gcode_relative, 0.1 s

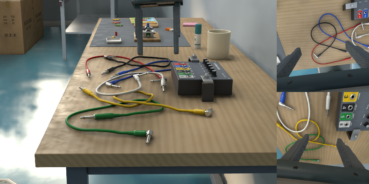R 679 -257 119, 1 -38 -93, 99 -16 7, 80. L 681 91 265, 0 0 -100, 0 -100 0, 128. Camera 607 -1368 351, 2 95 -30, 100 -2 0

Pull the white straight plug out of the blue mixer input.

M2
